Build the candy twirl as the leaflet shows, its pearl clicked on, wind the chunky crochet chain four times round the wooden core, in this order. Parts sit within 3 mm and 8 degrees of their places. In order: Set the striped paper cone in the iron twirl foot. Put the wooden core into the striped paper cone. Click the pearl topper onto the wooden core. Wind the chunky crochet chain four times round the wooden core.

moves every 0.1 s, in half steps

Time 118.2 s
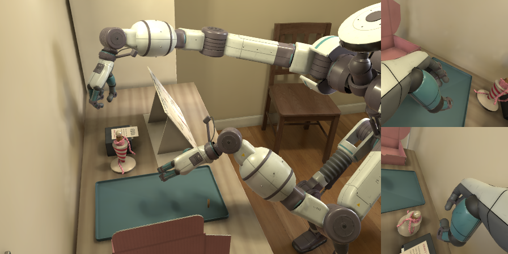C535 R416678541501600502446502416013t524535633i526582635m509555593e524646615 L480715490443568545562500578040t522473654i534412655m509412654e619734442

done
